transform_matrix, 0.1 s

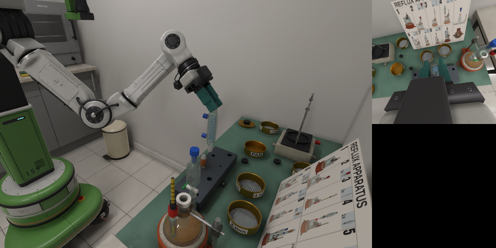R 936 258 331, 71 -3 -70, -4 -100 0, 24. Base. Camera 1154 -251 553, -47 75 -47, 84 54 2
matrix: 0.702 -0.038 0.711 0.936 -0.026 -0.999 -0.028 0.258 0.711 0.001 -0.703 0.331; gripper: 0.024
base: 0.000 0.000 0.000

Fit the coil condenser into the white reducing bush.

matrix: 0.704 -0.041 0.709 0.927 -0.026 -0.999 -0.031 0.205 0.710 0.004 -0.705 0.339; gripper: 0.000
